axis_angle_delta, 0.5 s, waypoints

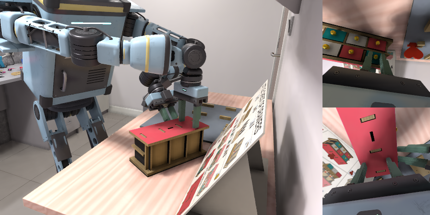R 582 71 117, 2 0 -100, -98 18 -2, 57. L 507 84 80, 71 -13 -70, 17 99 0, 22. Base. Camera 1037 -539 426, -65 68 -33, 72 70 3

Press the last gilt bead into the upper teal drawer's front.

right position: 0.0 0.0 -0.6; rotation: -0.38 -0.90 0.19 1.0; gripper: 5.7
left position: -0.7 0.1 0.3; rotation: -0.17 -0.98 -0.03 16.6
base: -0.1 0.0 0.0
